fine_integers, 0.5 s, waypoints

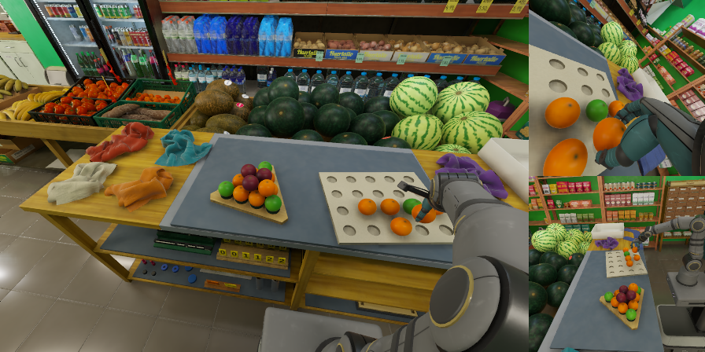R 431 -229 104, 4 -4 -100, 71 -70 5, 49, tips 12 7 104, 18 68 105, 3 68 105. Base. Camera 21 170 577, 72 10 -69, 14 -99 0
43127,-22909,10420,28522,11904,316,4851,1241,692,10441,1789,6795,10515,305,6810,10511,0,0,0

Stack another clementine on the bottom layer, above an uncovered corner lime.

45253,-1745,16753,24870,18419,507,3368,1290,1773,10368,1759,6047,10435,316,6460,10449,-9,-6,0
